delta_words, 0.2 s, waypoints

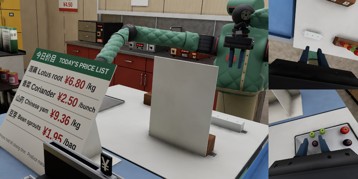R -259 413 1206, -45 70 -55, -78 0 63, 36. L 447 187 1101, 0 100 0, -78 0 63, 28. Base. Camera 476, 1 28 96, 100 -5 0

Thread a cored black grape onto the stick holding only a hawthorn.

R down 22 away 1 tipaway 0 L right 0 B500500500
